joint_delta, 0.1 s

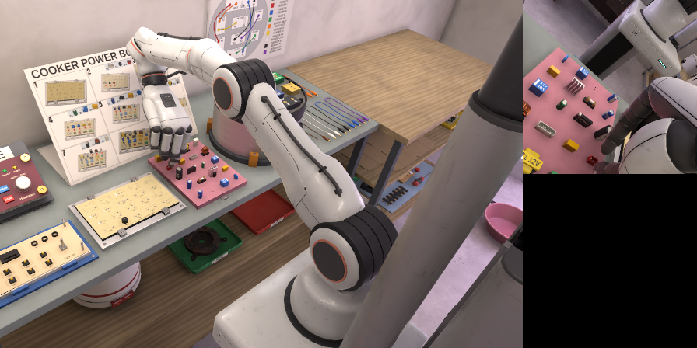R joints 6 64 44 -52 146 116, 651 -42 41, -4 17 -98, -100 6 5, 1, tips 21 50 177, 23 83 178, 9 61 105, -14 57 94, -31 55 84. Torso joints 471. Base. Camera -111 488 780, 49 -60 -64, -69 -71 15

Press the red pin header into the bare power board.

R500504497500500501499t500499500i500499499m500500500r500500500l500500500 B500500500
